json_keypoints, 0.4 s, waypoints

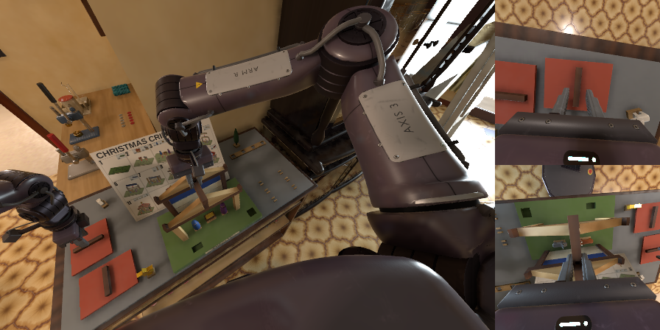R 452 49 239, -4 12 -99, -26 96 13, 15. L 457 469 72, -7 20 -98, 95 32 -1, 32. Base. Head -18 50. Camera 130 -20 676, 60 -19 -77, -30 -95 0
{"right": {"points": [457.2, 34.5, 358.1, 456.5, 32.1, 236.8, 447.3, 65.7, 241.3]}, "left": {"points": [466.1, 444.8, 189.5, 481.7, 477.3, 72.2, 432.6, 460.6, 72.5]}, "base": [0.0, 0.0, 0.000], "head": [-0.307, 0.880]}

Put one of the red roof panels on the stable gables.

{"right": {"points": [453.1, 51.4, 354.9, 454.5, 41.0, 234.9, 449.3, 60.3, 234.8]}, "left": {"points": [466.2, 444.5, 189.7, 481.7, 477.0, 72.3, 432.6, 460.3, 72.6]}}
